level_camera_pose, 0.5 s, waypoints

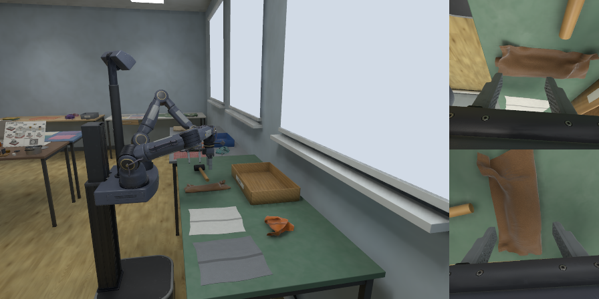R -96 526 1636, 0 100 0, 20 0 -98, 80. L -204 537 1770, 10 85 -51, 98 0 20, 61. Base. Camera 688, 0 25 97, 100 0 0
R476631659500600500520500402080 L449634692510585449598500520061 B500500500

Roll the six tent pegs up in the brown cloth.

R473644657500600500519500402083
